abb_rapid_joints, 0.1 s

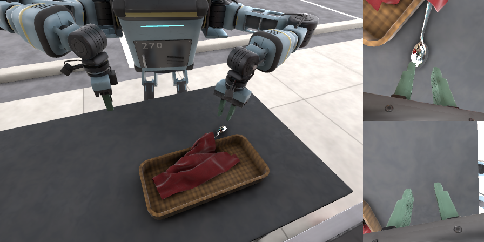R joints 142 44 -107 114 -77 82 143, 464 -194 142, 0 0 -100, -97 -25 0, 35. L joints 124 52 -97 115 88 -78 19, 486 214 78, 8 -10 -99, -71 -71 1, 26. Torso joints 350. Base. Camera 960 -2 552, -69 8 -72, 9 100 2
T_ROB_R: MoveAbsJ [142.2,44.0,-107.3,114.3,-77.1,82.2,142.7], vmax, fine, tool0;
T_ROB_R: g_MoveTo 34.9;
T_ROB_L: MoveAbsJ [124.3,51.7,-96.9,115.0,88.2,-77.8,18.6], vmax, fine, tool0;
T_ROB_L: g_MoveTo 26.3;
Set_torso [350.0];
Set_base [0.0,0.0,0.0];

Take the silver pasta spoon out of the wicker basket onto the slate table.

T_ROB_L: MoveAbsJ [123.3,52.9,-95.0,114.6,86.3,-73.0,14.4], vmax, fine, tool0;
Set_base [-0.1,-0.1,0.0];
